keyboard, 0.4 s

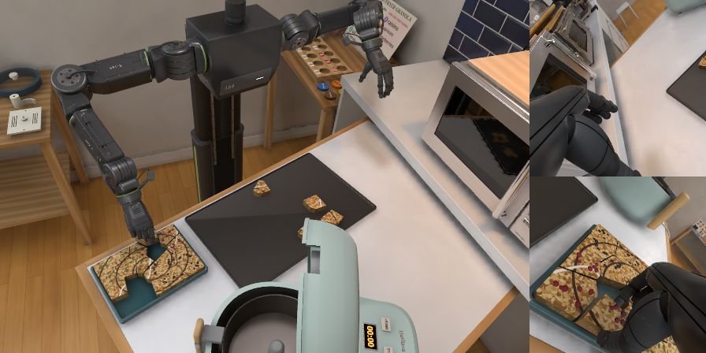R -283 943 688, 1 100 -1, 53 -1 -85, 19, tips 12 18 104, 13 60 105, 6 38 54, -8 35 49, -18 35 44. L 374 694 1109, -1 100 -1, -53 0 85, 81, tips 13 10 103, 18 -89 104, 3 -90 105, -11 -90 102, -24 -88 86. Base. Camera 991, 3 71 71, 100 -5 0

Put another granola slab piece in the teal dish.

R> d3 f9 s3 x15
